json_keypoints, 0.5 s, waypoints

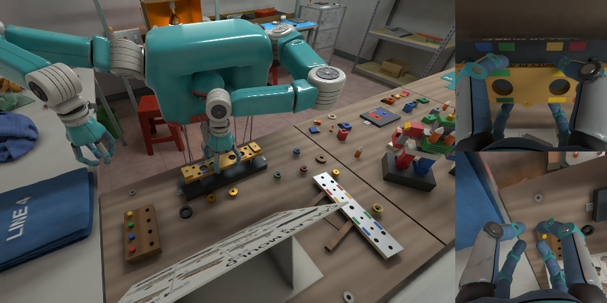R 309 -376 184, 0 0 -100, 78 63 0, 24, tips 0 -18 123, 19 0 123, 0 19 123, -19 0 123. L 320 -40 74, 0 0 -100, -81 58 0, 77, tips 0 45 123, 45 0 123, 0 -45 123, -45 0 123. Base. Camera 803 -151 576, -71 19 -68, 29 96 -3
{"right": {"points": [309.1, -376.8, 303.9, 291.4, -390.2, 183.9, 325.8, -362.6, 183.9], "thumb": [0.0, -18.4, 123.1], "index": [18.9, 0.0, 123.2], "middle": [0.0, 19.0, 123.0], "ring": [-18.8, 0.0, 122.9]}, "left": {"points": [319.8, -40.4, 193.6, 280.1, -11.9, 73.7, 359.3, -68.6, 73.5], "thumb": [0.0, 45.4, 123.1], "index": [45.2, 0.0, 123.3], "middle": [0.0, -45.3, 123.3], "ring": [-45.0, 0.0, 123.4]}, "base": [0.0, 0.0, 0.000]}

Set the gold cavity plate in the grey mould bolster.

{"right": {"points": [309.0, -376.8, 304.0, 291.2, -390.3, 184.0, 325.9, -362.5, 183.9], "thumb": [0.0, -18.2, 123.1], "index": [19.2, 0.0, 122.7], "middle": [0.0, 18.4, 123.4], "ring": [-19.2, 0.0, 123.0]}, "left": {"points": [319.8, -39.6, 185.5, 285.9, -16.4, 65.5, 352.8, -63.7, 65.5], "thumb": [0.0, 35.5, 122.1], "index": [29.0, 5.0, 120.7], "middle": [1.0, -31.8, 121.4], "ring": [-30.1, 5.0, 121.1]}}
